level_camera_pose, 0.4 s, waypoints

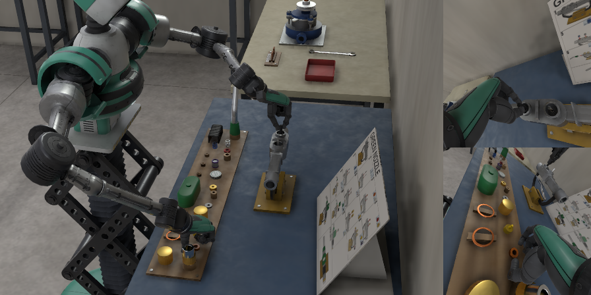R -104 1153 1334, 3 100 2, 66 -3 75, 20, tips 16 23 106, 17 71 107, 7 44 74, -10 40 66, -22 39 60. L 155 984 1704, 8 100 2, -94 8 -32, 0, tips 16 -37 124, 17 -56 126, 7 -45 63, -10 -42 56, -22 -42 51. Base. Camera 1969, -2 53 85, 100 3 0
R474788583503600502566497575020t500500500i500500500m500500500r500500500l500500500 L539746676508600502406508468000t500500500i500500500m500500500r500500500l500500500 B500500500

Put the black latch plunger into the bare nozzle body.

Rt500500501r499500500 L539748676508600502406508468000t502485495i502514494
